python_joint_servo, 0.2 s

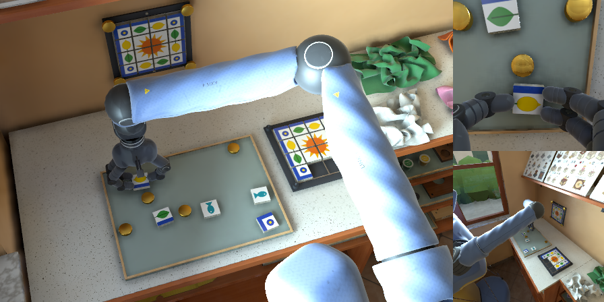R joints 109 2 -112 86 -70 20 90, 769 170 29, 0 0 -100, 9 100 0, 36, tips 0 -31 159, 15 28 160, -15 28 160. Torso joints 552. Base. Camera -117 233 1358, 55 -19 -81, -31 -95 1
arm.servo_j([1.902, 0.033, -1.947, 1.507, -1.224, 0.346, 1.568])
arm.gripper.move(0.036)
arm.move_thumb(0.000, -0.031, 0.159)
arm.move_index(0.015, 0.028, 0.160)
arm.move_middle(-0.015, 0.028, 0.160)
torso.move(0.552)
base.move(0.000, 0.000, 0.000)

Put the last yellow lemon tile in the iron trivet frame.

arm.servo_j([1.929, 0.084, -1.950, 1.567, -1.219, 0.353, 1.564])
arm.gripper.move(0.021)
arm.move_thumb(0.000, -0.026, 0.157)
arm.move_index(0.015, 0.024, 0.159)
arm.move_middle(-0.015, 0.024, 0.159)
